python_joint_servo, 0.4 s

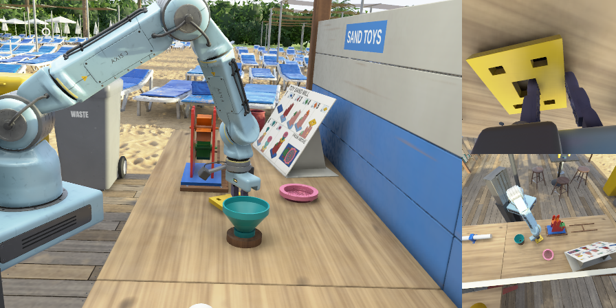R joints 57 50 20 107 -42 33 8, 423 -341 21, 0 0 -100, -52 -86 0, 30. Torso joints 542. Base. Camera -527 -778 439, 87 42 -27, 44 -89 4
arm.servo_j([1.001, 0.881, 0.344, 1.870, -0.726, 0.570, 0.145])
arm.gripper.move(0.030)
torso.move(0.542)
base.move(0.000, 0.000, 0.000)

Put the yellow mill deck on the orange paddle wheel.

arm.servo_j([1.010, 0.713, 0.437, 1.871, -0.667, 0.765, 0.144])
arm.gripper.move(0.000)
